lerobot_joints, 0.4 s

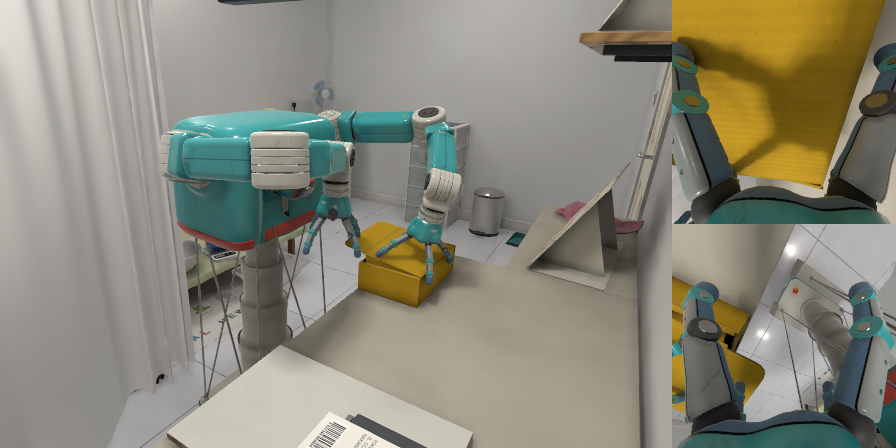R joints 96 35 -80 125 -85 80 124, 281 -51 923, -3 0 -100, -97 26 2, 126, tips 0 -83 117, 83 0 117, 0 83 117, -82 0 117. L joints 96 32 -96 83 -66 76 108, 440 77 870, -24 0 -97, 69 71 -17, 126, tips 0 96 106, 97 0 107, 0 -98 107, -96 0 108. Torso joints 402. Base. Camera 803 -855 1327, -51 79 -34, 84 55 2
{"right_j1.pos": 96.1, "right_j2.pos": 34.5, "right_j3.pos": -80.3, "right_j4.pos": 125.5, "right_j5.pos": -84.9, "right_j6.pos": 80.2, "right_j7.pos": 124.4, "right_grip.pos": 100, "right_thumb_x.pos": 0.0, "right_thumb_y.pos": -82.7, "right_thumb_z.pos": 116.9, "right_index_x.pos": 82.6, "right_index_y.pos": 0.0, "right_index_z.pos": 117.3, "right_middle_x.pos": 0.0, "right_middle_y.pos": 82.9, "right_middle_z.pos": 117.2, "right_ring_x.pos": -82.5, "right_ring_y.pos": 0.0, "right_ring_z.pos": 116.8, "left_j1.pos": 96.3, "left_j2.pos": 31.9, "left_j3.pos": -96.1, "left_j4.pos": 82.9, "left_j5.pos": -65.5, "left_j6.pos": 75.5, "left_j7.pos": 107.9, "left_grip.pos": 100, "left_thumb_x.pos": 0.0, "left_thumb_y.pos": 95.8, "left_thumb_z.pos": 106.4, "left_index_x.pos": 97.1, "left_index_y.pos": 0.0, "left_index_z.pos": 107.2, "left_middle_x.pos": 0.0, "left_middle_y.pos": -97.8, "left_middle_z.pos": 106.7, "left_ring_x.pos": -96.4, "left_ring_y.pos": 0.0, "left_ring_z.pos": 107.7, "t1.pos": 402.4, "forward.pos": 0.0, "left.pos": 0.0, "turn_left.pos": 0.0}

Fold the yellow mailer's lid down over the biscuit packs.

{"right_j1.pos": 97.7, "right_j2.pos": 28.8, "right_j3.pos": -81.2, "right_j4.pos": 123.7, "right_j5.pos": -88.7, "right_j6.pos": 80.1, "right_j7.pos": 129.3, "right_grip.pos": 100, "right_thumb_x.pos": 0.0, "right_thumb_y.pos": -82.6, "right_thumb_z.pos": 116.9, "right_index_x.pos": 82.9, "right_index_y.pos": 0.0, "right_index_z.pos": 117.2, "right_middle_x.pos": 0.0, "right_middle_y.pos": 83.6, "right_middle_z.pos": 116.7, "right_ring_x.pos": -82.8, "right_ring_y.pos": 0.0, "right_ring_z.pos": 117.5, "left_j1.pos": 96.4, "left_j2.pos": 32.2, "left_j3.pos": -96.4, "left_j4.pos": 84.0, "left_j5.pos": -66.6, "left_j6.pos": 74.5, "left_j7.pos": 108.8, "left_grip.pos": 100, "left_thumb_x.pos": 0.0, "left_thumb_y.pos": 95.9, "left_thumb_z.pos": 106.4, "left_index_x.pos": 96.0, "left_index_y.pos": 0.0, "left_index_z.pos": 107.3, "left_middle_x.pos": 0.0, "left_middle_y.pos": -96.5, "left_middle_z.pos": 107.5, "left_ring_x.pos": -96.2, "left_ring_y.pos": 0.0, "left_ring_z.pos": 107.3, "t1.pos": 402.4, "forward.pos": 0.1, "left.pos": 0.0, "turn_left.pos": 0.0}
